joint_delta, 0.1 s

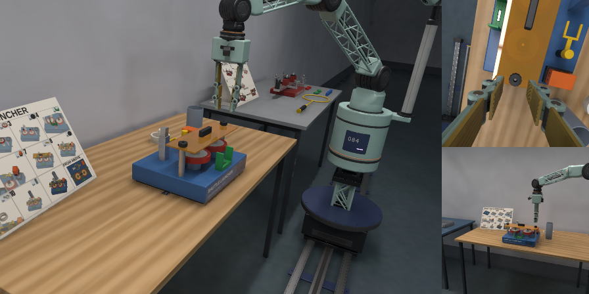R joints 27 53 53 0 74 148, 931 -459 246, 0 0 -100, 8 -100 0, 45. Torso joints 39. Base. Camera 2121 60 570, -86 -37 -36, -43 90 9

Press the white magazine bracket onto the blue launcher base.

R500501499500501500500 B508500500
